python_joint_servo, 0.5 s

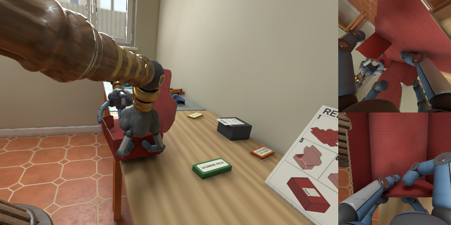R joints 54 67 -108 100 77 -66 87, 614 -171 40, -4 30 -95, 77 -60 -22, 4, tips 0 7 174, 34 0 132, 3 31 129, -31 -2 128. L joints 67 50 -106 89 112 -53 -85, 609 101 47, 3 -87 -50, 0 50 -87, 46, tips 0 31 186, 102 0 179, 0 -34 132, -83 0 179. Torso joints 405. Base. Camera 495 -756 380, 35 88 -31, 94 -34 10
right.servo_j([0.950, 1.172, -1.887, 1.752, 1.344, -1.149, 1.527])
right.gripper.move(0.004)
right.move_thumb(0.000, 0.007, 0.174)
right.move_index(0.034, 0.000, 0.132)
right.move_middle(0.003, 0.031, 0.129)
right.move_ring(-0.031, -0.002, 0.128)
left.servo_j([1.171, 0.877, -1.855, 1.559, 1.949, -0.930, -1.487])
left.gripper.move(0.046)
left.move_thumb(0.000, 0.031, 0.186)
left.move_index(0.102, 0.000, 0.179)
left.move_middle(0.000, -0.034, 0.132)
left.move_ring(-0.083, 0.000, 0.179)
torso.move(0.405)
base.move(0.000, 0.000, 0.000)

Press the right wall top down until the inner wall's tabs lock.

right.servo_j([0.727, 1.295, -1.945, 1.796, 1.170, -1.361, 1.860])
right.gripper.move(0.005)
right.move_thumb(0.000, 0.009, 0.174)
right.move_index(0.035, 0.000, 0.132)
right.move_middle(0.000, 0.034, 0.132)
right.move_ring(-0.035, 0.000, 0.132)
left.servo_j([1.169, 0.877, -1.855, 1.556, 1.948, -0.931, -1.487])
left.gripper.move(0.053)
left.move_thumb(0.000, 0.037, 0.188)
left.move_index(0.103, 0.000, 0.178)
left.move_middle(0.000, -0.034, 0.133)
left.move_ring(-0.082, 0.000, 0.179)
